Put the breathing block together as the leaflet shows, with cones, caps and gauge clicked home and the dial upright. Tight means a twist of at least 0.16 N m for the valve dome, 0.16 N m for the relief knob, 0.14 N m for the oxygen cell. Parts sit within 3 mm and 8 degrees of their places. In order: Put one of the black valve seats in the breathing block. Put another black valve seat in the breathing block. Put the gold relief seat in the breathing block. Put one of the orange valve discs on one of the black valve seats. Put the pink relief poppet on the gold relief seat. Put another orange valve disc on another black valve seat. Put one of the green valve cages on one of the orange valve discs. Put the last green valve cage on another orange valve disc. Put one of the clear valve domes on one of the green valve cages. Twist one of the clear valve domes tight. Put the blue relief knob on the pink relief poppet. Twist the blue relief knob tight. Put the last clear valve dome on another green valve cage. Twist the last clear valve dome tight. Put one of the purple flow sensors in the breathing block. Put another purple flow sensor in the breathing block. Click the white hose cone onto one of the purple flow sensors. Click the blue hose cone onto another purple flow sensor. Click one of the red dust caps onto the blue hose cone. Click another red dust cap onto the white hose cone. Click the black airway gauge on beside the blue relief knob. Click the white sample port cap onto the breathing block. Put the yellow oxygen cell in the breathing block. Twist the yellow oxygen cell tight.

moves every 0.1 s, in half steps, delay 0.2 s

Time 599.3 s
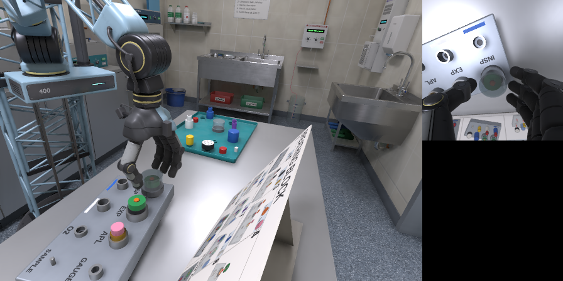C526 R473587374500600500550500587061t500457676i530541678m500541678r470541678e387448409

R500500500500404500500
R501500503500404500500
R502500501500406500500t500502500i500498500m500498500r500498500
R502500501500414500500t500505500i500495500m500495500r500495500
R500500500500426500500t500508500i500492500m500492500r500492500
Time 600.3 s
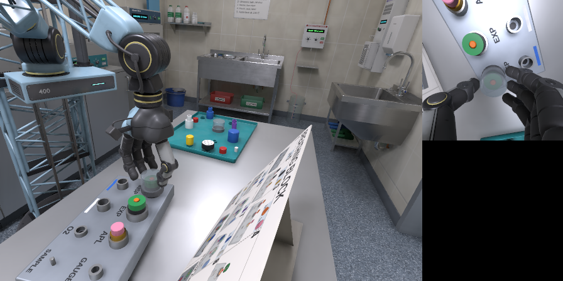C526 R474587374500600500423500563051t500463676i530533678m500538679r470532678e376459396

R498500499500530500500
R498500499500558500500t500512497i500495499m500489498r500495499e512486514
R497500501500580500500i500495499r500495499
R497500501500592500500m500488499
R497498501500598500500r500498500
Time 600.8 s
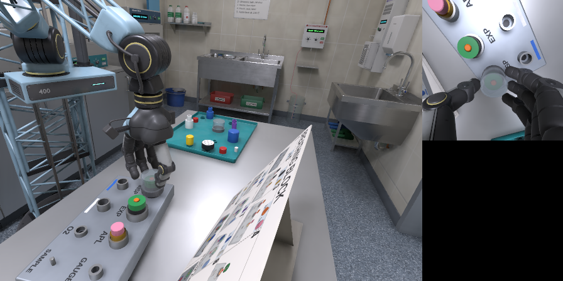C526 R474587374500600500432500573050t500465675i530531677m500538678r470531677e377458397

R497498501500600500500t500512497m500487498
R499500502500602500500i500499500r500499500
R498500504500602500500
R498500504500602500500
R498500504500600500500e527480533
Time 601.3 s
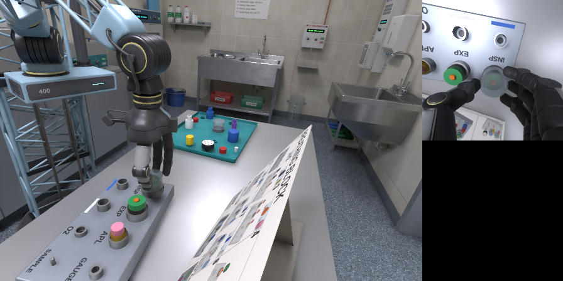C526 R473587373500600501518499598049t500465675i530527676m500538678r470527676e384451405

R501500503499600502500
R501500503499600502500
R501500503498602499500
R501500503498602499500
R503500503500602500500
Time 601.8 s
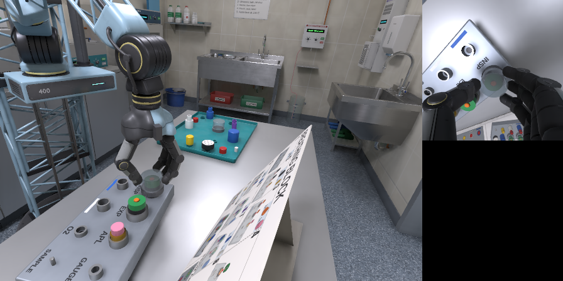C526 R473588374500600501584500555049t500465675i530527676m500538678r470526676e392446414

R504500502500602500500
R504500502500604500500
R504500502499604502500
R504500502499604502500e532496533
R504500502500604500500
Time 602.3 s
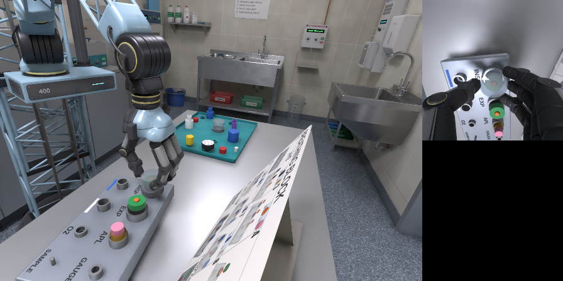C526 R473588374500600500591500458049t500465675i530527676m500538678r470526676e400443424

R503500499500606500500
R503500499500606500500
R503500499500604500500
R503500499500604500500
R503500499500604500500
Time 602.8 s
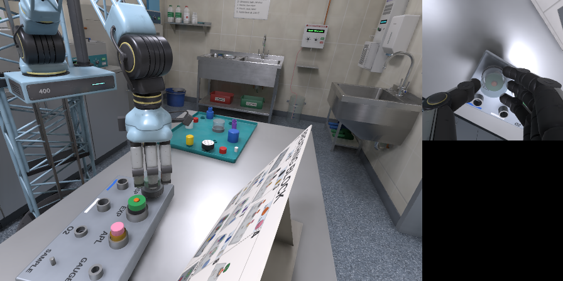C526 R473588375500600501528501404049t500465675i530527676m500538678r470526676e408442433

R503500499499604502500
R501500498500604500500
R501500498500604500500
R499500497500606500500
R499500497500606500500
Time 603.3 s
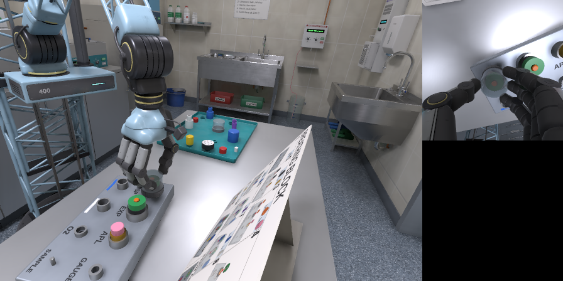C526 R473588375500600500432500427049t500466675i530527676m500538678r470526676e417443442

R499500497500604500500
R499500497500600500500
R498500499500590500500
R498500499500570500500
R499500502500554500500
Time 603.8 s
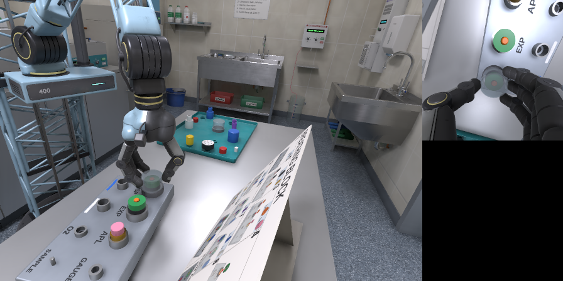C526 R474588374500600500401500512049t500466675i530527676m500538678r470526676e426447451

R499500502500548500500
R499500502500540500500
R497500501500522500500
hold
hold
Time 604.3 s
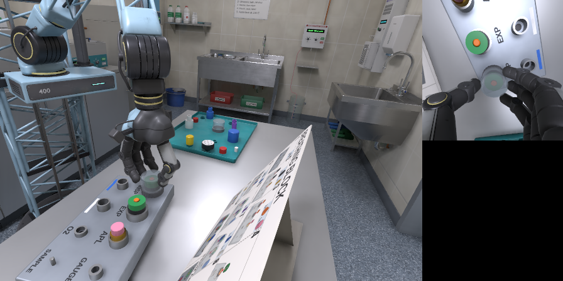C526 R474588374500600500419500559049t500466675i530527676m500538678r470526676e431449456

R500500500
hold
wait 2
R497498501500498500500t500511498i500499500r500499500
R497498501500496500500t500505499m500494499
Rt500500499i500501500m500501500r500501500
